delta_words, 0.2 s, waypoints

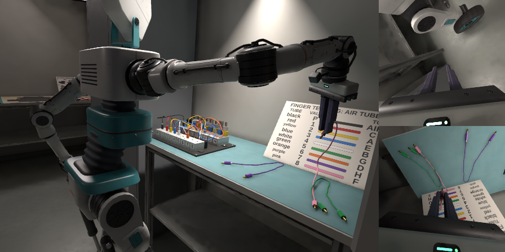R 461 143 724, 19 95 26, -32 -19 93, 12. L -497 694 1165, 49 85 17, -82 52 -23, 30. Base. Camera 1207, 1 21 98, 100 -5 0

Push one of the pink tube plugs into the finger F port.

R left 1 up 29 away 3 tipaway 5 cw 8 tipleft 1 close 12 L right 0 B500500500
